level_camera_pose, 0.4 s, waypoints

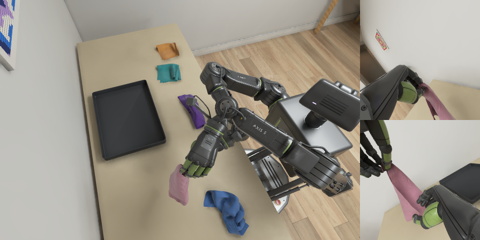R 66 792 265, -34 49 -80, -93 -6 36, 30, tips 15 25 125, 21 69 126, 4 69 125, -13 70 122, -27 72 109. L 21 654 225, -39 88 -29, 29 41 86, 0, tips 15 -43 122, 21 -56 125, 4 -54 124, -12 -51 121, -28 -53 110. Base. Camera 1835, 0 85 52, 100 0 0
R516698316466549420407494536030t500500500i500500500m500500500r500500500l500500500 L505663306461588471529541586000t500500500i500500500m500500500r500500500l500500500 B500500500

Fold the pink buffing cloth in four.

R515697314467550420407495535030t500501500m500499500 Lt503490496i499509497m500502499r500499500 B500500499
